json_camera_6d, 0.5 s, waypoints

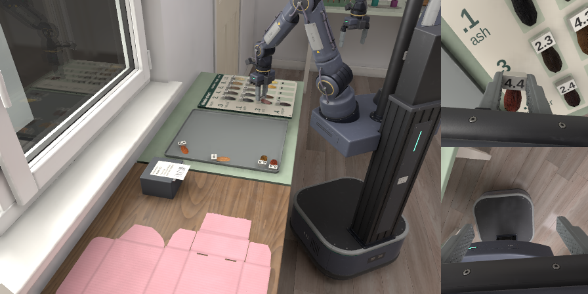R 629 -498 1703, 1 82 57, 94 -21 28, 110. L 184 -228 1618, 0 82 57, 78 -35 51, 29. Base. Camera 815, 0 -82 -58
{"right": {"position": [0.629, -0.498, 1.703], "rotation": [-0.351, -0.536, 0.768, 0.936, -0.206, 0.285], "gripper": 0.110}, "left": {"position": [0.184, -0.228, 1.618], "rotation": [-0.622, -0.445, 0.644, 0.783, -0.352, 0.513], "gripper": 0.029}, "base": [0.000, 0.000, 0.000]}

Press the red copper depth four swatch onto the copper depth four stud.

{"right": {"position": [0.628, -0.498, 1.703], "rotation": [-0.351, -0.537, 0.767, 0.936, -0.206, 0.285], "gripper": 0.110}, "left": {"position": [0.278, -0.265, 1.698], "rotation": [-0.957, -0.163, 0.240, 0.290, -0.551, 0.782], "gripper": 0.020}, "base": [0.000, 0.000, 0.000]}
